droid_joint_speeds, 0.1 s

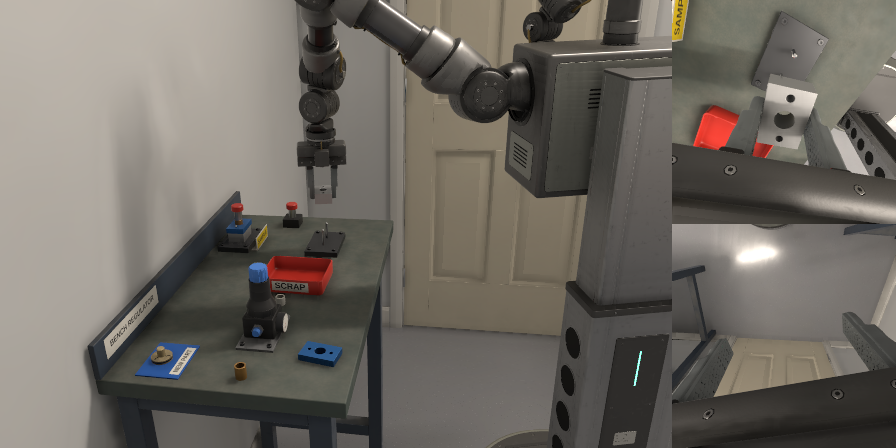R joints 141 -5 -133 107 -32 38 -159, 457 -23 273, 0 0 -100, 0 100 0, 110. L joints -9 131 -38 128 -31 9 -62, 266 561 149, 0 0 -100, -5 -100 0, 39. Torso joints 775. Base. Camera -1099 655 649, 92 -8 -39, -10 -99 -4

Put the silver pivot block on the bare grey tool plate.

[0.00, 0.01, 0.00, 0.01, 0.00, -0.01, 0.00, 0.00, -0.54, -0.35, 0.33, -0.17, 0.02, -0.33, -0.51, 0.73, 0.003, 0.000, 0.000, 0.00]
